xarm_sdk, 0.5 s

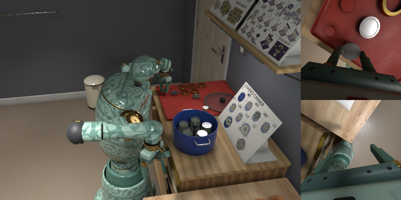R 229 -419 195, 0 0 -100, -48 -88 0, 110. L 228 485 55, 0 0 -100, 68 -74 0, 55. Base. Camera 319 -1267 1100, -9 83 -54, 99 10 -1
right.set_servo_cartesian([229.1, -419.0, 195.4, 179.9, -0.2, -28.7])
right.set_gripper_position(850)
left.set_servo_cartesian([227.9, 485.2, 55.2, -179.9, 0.3, 42.5])
left.set_gripper_position(423)
base.move(0.0, 0.0, 0.0)

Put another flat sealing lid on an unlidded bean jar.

right.set_servo_cartesian([229.2, -419.1, 195.4, 180.0, -0.2, -28.7])
left.set_servo_cartesian([276.8, 415.4, 122.4, -180.0, 0.6, 42.0])
left.set_gripper_position(394)
base.move(0.1, -0.1, 0.0)
